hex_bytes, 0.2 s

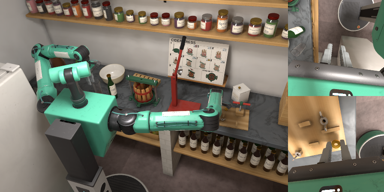R 333 1294 1151, 0 100 -1, -38 -1 -93, 22. L -436 941 1205, 1 100 -1, -45 0 -89, 21. Base. Camera 1341, -7 67 74, 99 11 0

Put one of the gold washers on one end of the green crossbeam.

69684464E80F7E8803FE98018047FF800800800CFC800800800
